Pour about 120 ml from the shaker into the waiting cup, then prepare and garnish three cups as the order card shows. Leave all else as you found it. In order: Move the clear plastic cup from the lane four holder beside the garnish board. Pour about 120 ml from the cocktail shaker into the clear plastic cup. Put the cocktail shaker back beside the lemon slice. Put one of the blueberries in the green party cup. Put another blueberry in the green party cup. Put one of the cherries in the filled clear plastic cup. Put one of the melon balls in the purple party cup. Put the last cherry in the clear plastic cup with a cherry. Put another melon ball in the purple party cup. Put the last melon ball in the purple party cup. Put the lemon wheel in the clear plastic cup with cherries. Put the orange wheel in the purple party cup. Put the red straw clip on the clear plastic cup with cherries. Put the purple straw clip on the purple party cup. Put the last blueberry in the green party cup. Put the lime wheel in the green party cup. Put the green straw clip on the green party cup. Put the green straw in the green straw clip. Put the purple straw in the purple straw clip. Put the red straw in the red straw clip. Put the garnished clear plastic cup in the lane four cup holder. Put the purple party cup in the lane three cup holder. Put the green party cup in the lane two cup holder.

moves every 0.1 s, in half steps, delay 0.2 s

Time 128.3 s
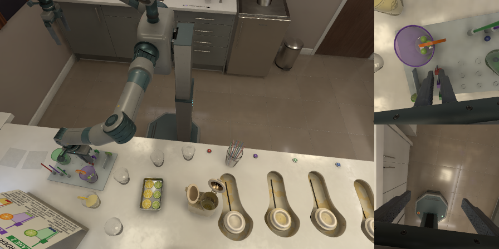C555 R319702550500600500508500600128e363649621 L373784382508600499402508517015e444678373

hold
hold
hold
L502496500500500502496
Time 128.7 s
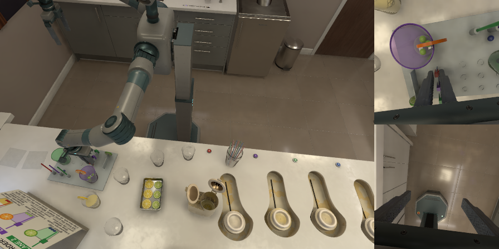C555 R319702550500600500508500600128e363649621 L373786382507600499402508517015e443678373

hold
L504498503500500500497
L504498503
hold
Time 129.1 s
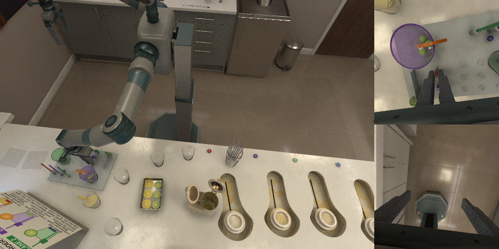C555 R319702550500600500508500600128e363649621 L373786382507600499402507517008e443678373

hold
L504492503500500500497
L504482503
L504460499
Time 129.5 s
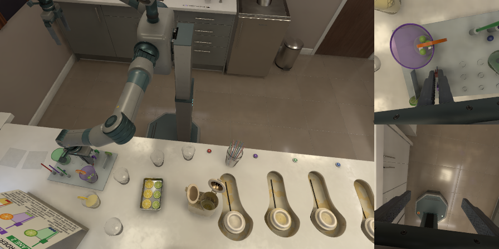C555 R319702550500600500508500600128e363649621 L373786382507600499402507517008e443678373

L507434493e518478501
L514414480500500502500e530464504
L521402463501498504500
L529412445501496506500
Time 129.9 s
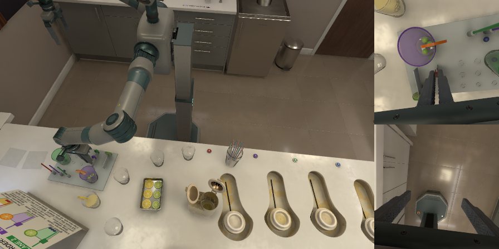C555 R318702550500600500508500600128e363649621 L374776380507600499402507517008e447673374

L536432430500496508500
L543458417500496508500
L547478405500496508500
L548490399502496509500
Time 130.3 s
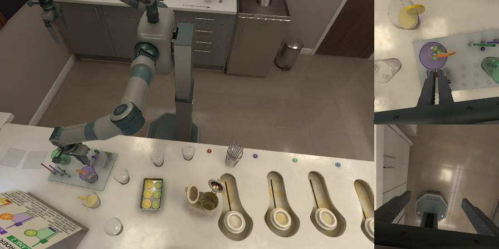C555 R319702550500600500508500600128e363649621 L380764369502600499401503515008e456662376

L550498398500496508500
L553500396500494508500
L555506395500494508500
L553508396500496510500
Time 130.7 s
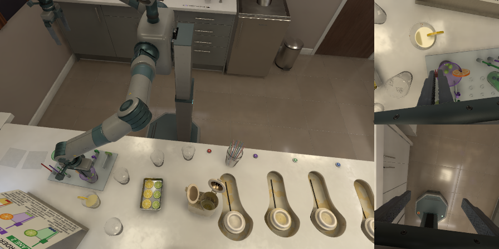C555 R319702549500600500508500600128e363649621 L388763350497600501401497513008e463659377

L549514404498496508500
L542514423499498506500
L529512446499498504500
L518504471
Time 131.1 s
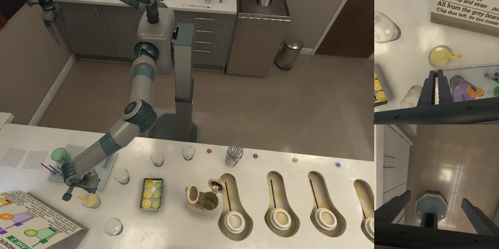C555 R319702549500600500508500600128e363649621 L397766332492600501401492510008e465662377

L509500487
hold
hold
hold
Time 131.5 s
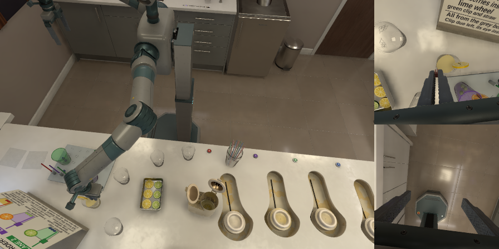C555 R319702550500600500508500600128e363649621 L399767328491600501401491509008e466664376

hold
L502504502
L502512502
L499524504
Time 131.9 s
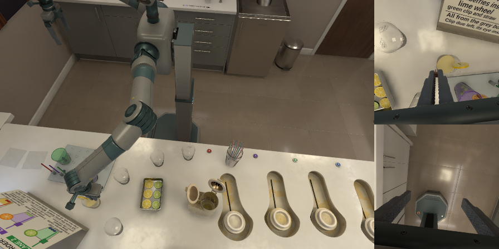C555 R319702549500600500508500600128e363649621 L399767328491600501401491509008e465664376

L499530504
L500532502
L500526502
hold
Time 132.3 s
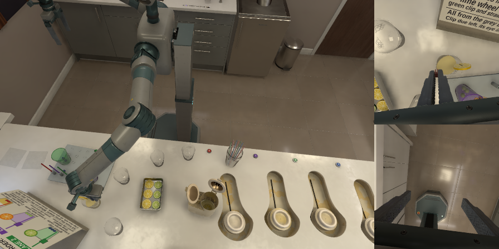C555 R319702550500600500508500600128e363649621 L398772328491600501401491509008e464666375

L502504502
L502498502
hold
hold
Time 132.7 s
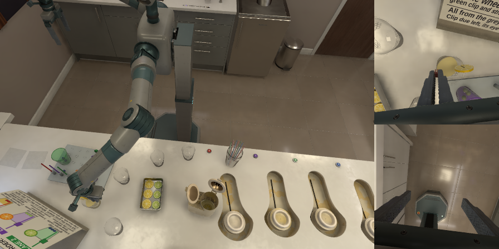C555 R319702550500600500508500600128e363649621 L398774328491600501401491509008e463667375

L502498502500500500509
hold
hold
hold
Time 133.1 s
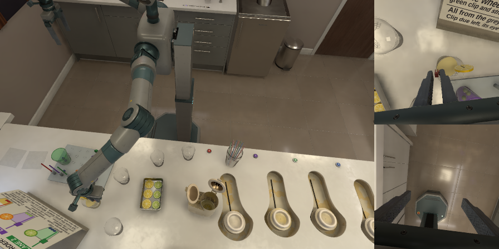C555 R319702550500600500508500600128e363649621 L398774328491600501401491509017e463667375

L502494502
L504486503
L503472505
L501448516
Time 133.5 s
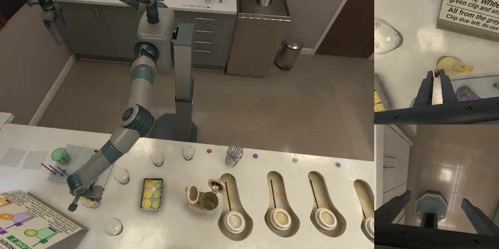C555 R319702549500600500508500600128e363649621 L398774328491600501401491509017e463667375

L494430531498500498500
L486438552499502496500
L476462571499502494500
L468484590499504494500
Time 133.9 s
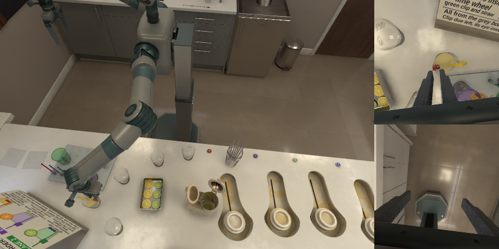C555 R319702550500600500508500600128e363649621 L397764333493600500401493510017e466661377

L462496603499504494500
L460498610500504492500
L459498614500504492500
L461496617502504492500
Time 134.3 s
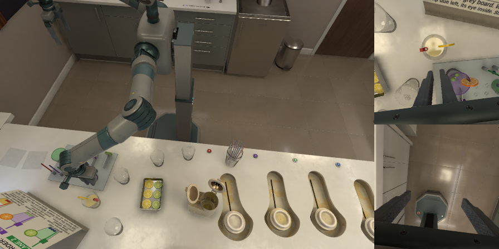C555 R319702549500600500508500600128e363649621 L389762352498600499401498512017e464658378

L461498617501504494500
L462502611501502494500
L463508605499502494500
L464524599499504494500
